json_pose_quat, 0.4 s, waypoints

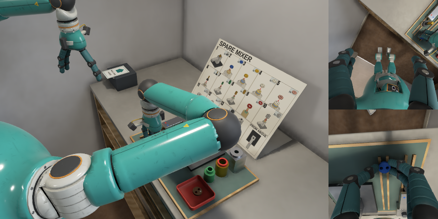R 457 -202 31, 0 0 -100, 55 83 0, 20, tips 0 -18 145, 12 18 146, -12 20 147. L 436 49 281, 0 0 -100, 0 -100 0, 126, tips 0 75 145, 12 -74 147, -12 -74 147. Base. Camera -107 -548 714, 69 37 -62, 45 -89 -3
{"right": {"position": [0.457, -0.202, 0.031], "rotation": [0.001, 0.290, 0.957, -0.002], "gripper": 0.020, "thumb": [0.000, -0.018, 0.145], "index": [0.012, 0.018, 0.146], "middle": [-0.012, 0.020, 0.147]}, "left": {"position": [0.436, 0.049, 0.281], "rotation": [0.000, 1.000, 0.000, 0.000], "gripper": 0.126, "thumb": [0.000, 0.075, 0.145], "index": [0.012, -0.074, 0.147], "middle": [-0.012, -0.074, 0.147]}, "base": [0.000, 0.000, 0.000]}

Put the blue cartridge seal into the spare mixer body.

{"right": {"position": [0.486, -0.292, 0.147], "rotation": [0.001, 0.294, 0.956, -0.001], "gripper": 0.006, "thumb": [0.000, -0.009, 0.142], "index": [0.012, 0.011, 0.144], "middle": [-0.012, 0.012, 0.144]}}
